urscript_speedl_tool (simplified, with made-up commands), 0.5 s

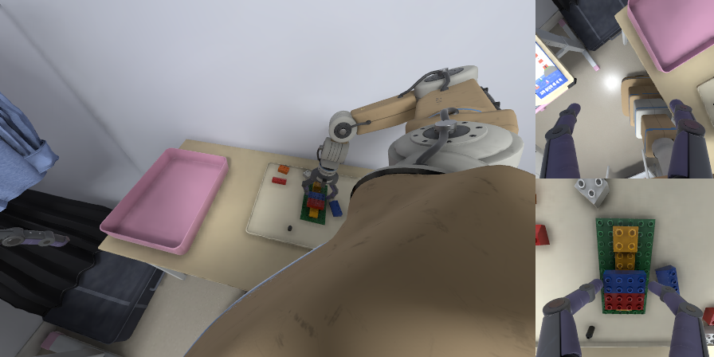R 197 591 393, 1 100 0, 96 -1 -28, 65, tips 0 -40 145, 0 42 145. L -408 301 55, 0 100 0, 71 0 71, 126, tips 0 75 146, 0 -74 147. Base. Head -45 51. Camera 1390, 0 78 63, 100 0 0

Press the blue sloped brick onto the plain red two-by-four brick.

right: speedl(in_tool([-0.009, 0.083, -0.030, 0.00, -0.01, 1.16]), a=5)
right: rq_move(99)
right: set_thumb([0.000, -0.005, 0.002])
right: set_index([0.000, 0.003, 0.001])
left: speedl(in_tool([-0.001, -0.001, 0.000, 0.00, 0.00, 0.00]), a=5)
left: rq_move(0)
left: set_thumb([0.000, 0.000, 0.000])
left: set_index([0.000, 0.000, 0.000])
set_base([0.000, 0.000, 0.000])
set_head([0.00, 0.00])
